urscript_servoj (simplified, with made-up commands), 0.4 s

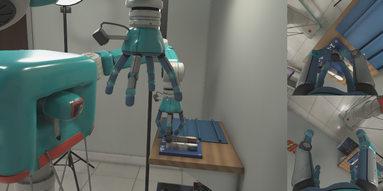R joints 117 56 -75 100 121 -98 -18, 405 -141 257, 0 0 -100, 0 100 0, 126, tips 0 -73 123, 72 0 123, 0 72 123, -72 0 123. L joints 96 68 -88 121 -82 76 167, 399 229 46, 0 0 -100, -11 99 0, 31, tips 0 22 123, 22 0 124, 0 -23 123, -22 0 123. Torso joints 341. Base. Camera 546 -604 355, -28 94 -21, 96 29 3
right: servoj([2.0454, 0.9786, -1.3072, 1.7511, 2.1135, -1.7163, -0.3075])
right: rq_move(0)
right: set_thumb([0.000, -0.073, 0.123])
right: set_index([0.072, 0.000, 0.123])
right: set_middle([0.000, 0.072, 0.123])
right: set_ring([-0.072, 0.000, 0.123])
left: servoj([1.6692, 1.1926, -1.5327, 2.1206, -1.4319, 1.3327, 2.9188])
left: rq_move(192)
left: set_thumb([0.000, 0.022, 0.123])
left: set_index([0.022, 0.000, 0.124])
left: set_middle([0.000, -0.023, 0.123])
left: set_ring([-0.022, 0.000, 0.123])
set_torso([0.341])
set_base([0.000, 0.000, 0.0000])

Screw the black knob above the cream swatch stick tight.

left: servoj([1.6689, 1.1932, -1.5326, 2.1208, -1.4319, 1.3325, 2.9160])
left: rq_move(221)
left: set_thumb([0.000, 0.014, 0.123])
left: set_index([0.013, 0.000, 0.123])
left: set_middle([0.000, -0.015, 0.123])
left: set_ring([-0.014, 0.000, 0.123])
set_base([0.000, 0.000, 0.0001])
